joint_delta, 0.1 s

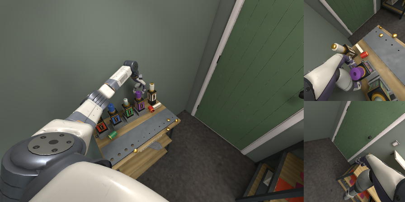R joints -1 142 -33 122 -32 7 163, 427 -456 392, 0 0 -100, 100 0 0, 96, tips 15 -12 123, 21 106 124, 4 106 125, -13 107 122, -28 104 102. L joints 53 44 -29 56 56 -86 -27, 612 476 229, -35 14 -93, -86 35 38, 48, tips 15 -15 124, 23 -79 126, 6 -78 125, -10 -41 66, -21 -39 60. Torso joints 849. Base. Head 32 44. Camera 120 44 765, 61 38 -69, 53 -85 0

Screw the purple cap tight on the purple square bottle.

L466506524556419501814499t500500500i500499500m500500500r500500500l500500500 B500500500
